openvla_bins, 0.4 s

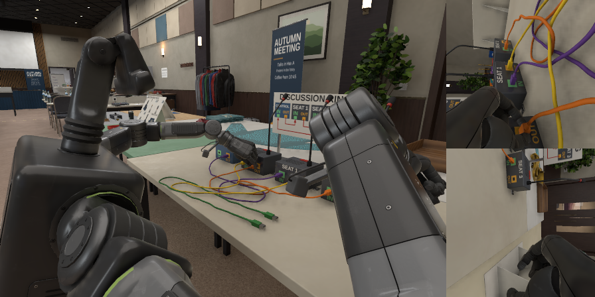R 298 116 369, 61 79 -10, 43 -22 88, 18, tips 15 24 124, 15 71 126, 6 43 74, -10 40 66, -21 39 60. L 123 70 1050, 53 64 56, -66 -9 74, 1, tips 13 -36 124, 16 -58 124, 6 -45 62, -10 -43 56, -22 -42 50. Base. Camera 365, 0 -97 -24

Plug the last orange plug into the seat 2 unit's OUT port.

128 128 128 128 128 128 48 128 128 128 128 128 128 128 128 128 128 128 128 128 128 128 135 126 133 128 128 128 0 128 128 128 128 128 128 128 128 128 128 128 128 128 128 128 128 128 128
